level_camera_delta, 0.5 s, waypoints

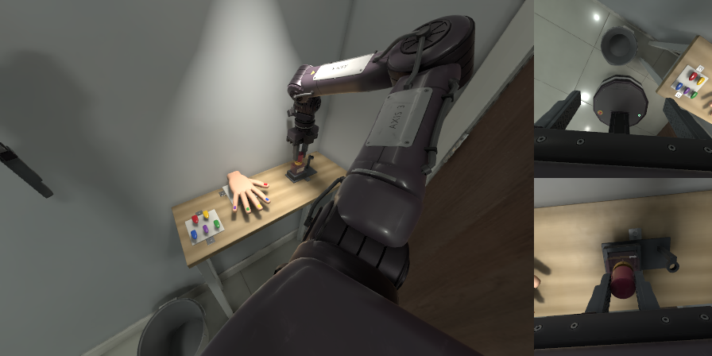R 130 403 590, 0 100 1, 85 -1 52, 29. L -395 204 152, 0 100 0, 55 0 83, 110. Base. Head -57 41. Camera 1312, 0 66 75, 100 0 0

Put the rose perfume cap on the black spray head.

R500519500498500500471 L500501502500500500500 B500500500 E501500
